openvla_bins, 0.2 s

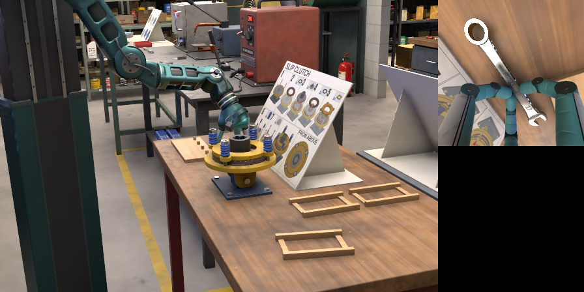R 54 28 1684, 10 94 32, -78 -13 62, 11, tips 0 -8 136, 22 13 137, -6 4 137. Base. Camera 529, -4 -96 -29

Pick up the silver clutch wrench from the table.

128 118 125 128 128 128 0 128 128 128 128 128 128 128 128 128 128 128 128
